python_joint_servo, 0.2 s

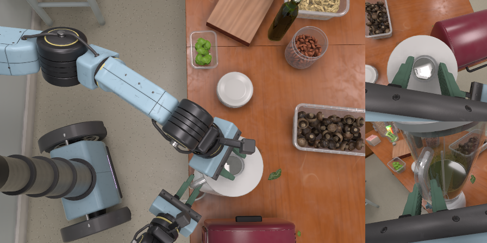R joints 9 34 -13 116 -129 51 -12, 498 -193 297, 71 54 -46, 60 -80 0, 17. L joints 78 -15 -58 47 -127 71 7, 590 -183 414, 39 -43 -81, -74 -68 0, 44. Torso joints 492. Camera 464 -192 1164, 6 18 -98, 95 -32 0
right.servo_j([0.153, 0.601, -0.224, 2.029, -2.253, 0.893, -0.217])
right.gripper.move(0.017)
left.servo_j([1.366, -0.269, -1.021, 0.826, -2.224, 1.236, 0.129])
left.gripper.move(0.044)
torso.move(0.492)

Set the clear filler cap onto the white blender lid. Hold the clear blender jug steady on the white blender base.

right.servo_j([0.154, 0.601, -0.224, 2.029, -2.257, 0.893, -0.219])
right.gripper.move(0.012)
left.servo_j([1.354, -0.271, -1.026, 0.814, -2.221, 1.222, 0.113])
left.gripper.move(0.040)
